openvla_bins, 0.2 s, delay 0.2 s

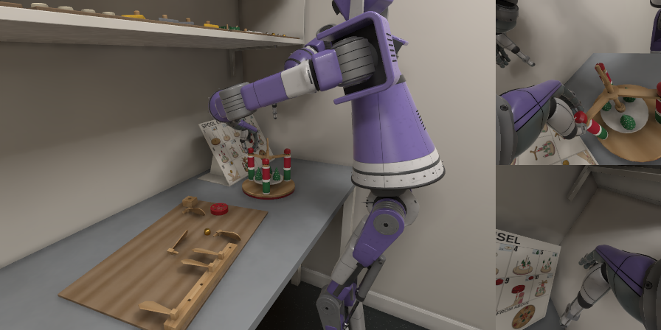R 119 -266 1382, -1 72 70, -13 -69 71, 96, tips 15 -12 123, 21 106 124, 4 106 125, -13 107 122. L 9 -66 1226, 6 93 35, -81 25 -53, 21, tips 15 -30 124, 24 -66 125, 6 -65 125, -10 -43 56. Base. Camera 501, -4 -94 -33

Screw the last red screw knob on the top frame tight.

128 128 128 128 128 128 255 128 128 128 128 128 128 128 128 128 128 128 128 128 128 128 129 132 129 15 128 128 128 128 128 128 128 128 128 128 128 128 128 128 128
